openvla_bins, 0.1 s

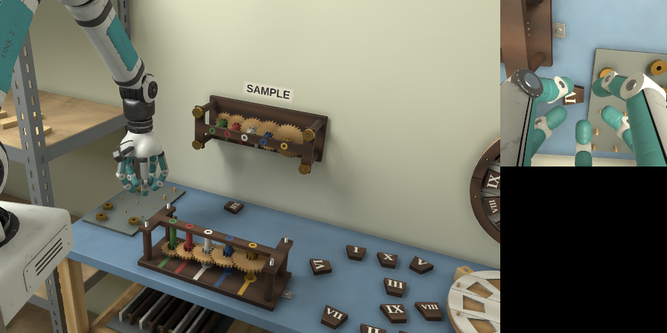R -270 46 1132, -5 91 42, -31 -41 86, 40, tips 0 -30 147, 26 -8 147, 16 22 147, -16 22 147, -26 -8 147. Base. Camera 688, 6 -90 -43

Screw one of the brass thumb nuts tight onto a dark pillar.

121 130 134 129 121 125 61 128 128 128 128 128 128 128 128 128 128 128 128 128 128 128 128 128 128
